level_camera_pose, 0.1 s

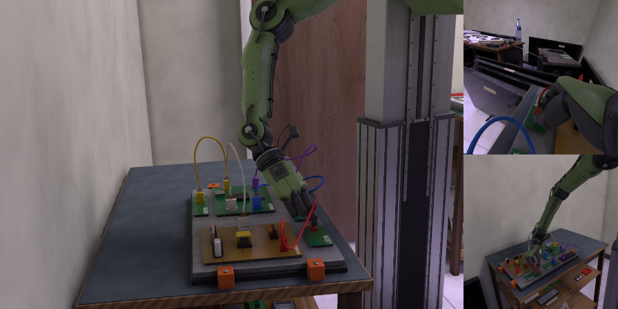R 149 429 1000, 45 89 -3, 8 -7 -99, 0, tips 16 37 124, 16 58 126, 6 45 62, -10 43 56. Base. Camera 1271, -1 27 96, 100 5 0
R537607500545589497508493401000t500500500i500500500m500500500r500500500 B500500500

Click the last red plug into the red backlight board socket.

R537608500545589495508491401000t502524490i505474488r500499501
